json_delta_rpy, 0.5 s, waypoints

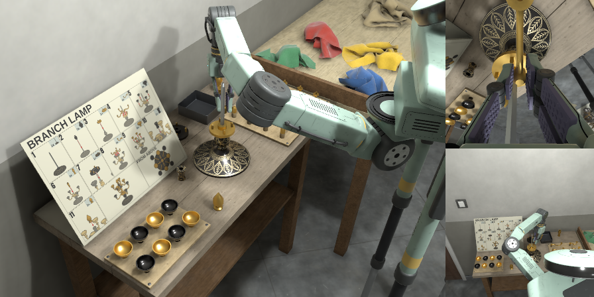R 666 -129 162, -9 22 -97, -93 -37 1, 15. Base. Camera 405 1016 981, 17 -75 -64, -97 -24 2

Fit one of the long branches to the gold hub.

{"arm": {"position": {"x": 2.4, "y": 2.3, "z": -4.3}, "rotation": {"roll": 0.2, "pitch": -0.2, "yaw": 1.9}, "grip": 0.05}, "base": {"forward": 0.0, "left": 0.1, "turn_left": 0.0}}
